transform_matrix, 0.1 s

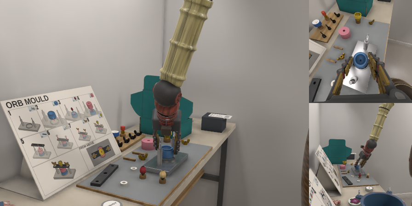R 652 152 901, 47 -39 -79, -64 -77 0, 53. Camera -197 811 1259, 80 -57 -19, -57 -82 4
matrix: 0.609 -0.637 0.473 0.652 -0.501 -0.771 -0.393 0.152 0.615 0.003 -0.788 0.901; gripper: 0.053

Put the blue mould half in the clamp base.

matrix: 0.609 -0.637 0.473 0.651 -0.500 -0.771 -0.393 0.151 0.615 0.003 -0.788 0.898; gripper: 0.049
